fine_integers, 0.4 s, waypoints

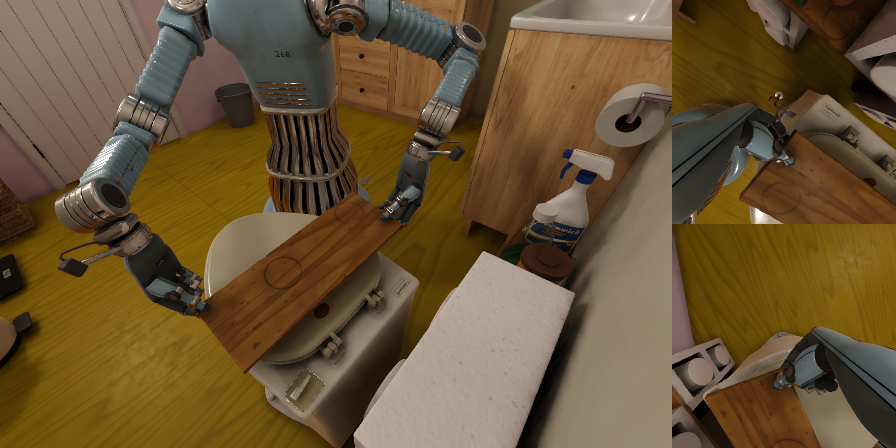R 705 37 66, 3 93 -37, -1 -37 -93, 0, tips 18 75 127, 17 101 127, 7 70 79, -9 63 66, -21 61 57. L 391 337 65, 72 -63 -27, 24 -14 96, 10, tips 17 -75 127, 25 -102 128, 7 -102 127, -11 -102 122, -28 -100 106. Camera 927 392 550, -70 -24 -68, -26 96 -7
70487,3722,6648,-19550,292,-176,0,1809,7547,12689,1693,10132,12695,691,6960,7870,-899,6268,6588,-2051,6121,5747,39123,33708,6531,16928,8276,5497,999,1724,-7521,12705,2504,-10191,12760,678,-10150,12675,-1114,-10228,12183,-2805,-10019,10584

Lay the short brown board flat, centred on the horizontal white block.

70983,8559,9543,-18394,2142,-1667,0,1792,9134,11806,2162,7776,11904,696,6798,7202,-999,6268,6188,-2064,6135,5297,41722,40545,9513,17707,8310,5666,0,1719,-8938,12195,2352,-8915,12312,645,-9585,12498,-1113,-10101,12157,-2789,-10087,10576
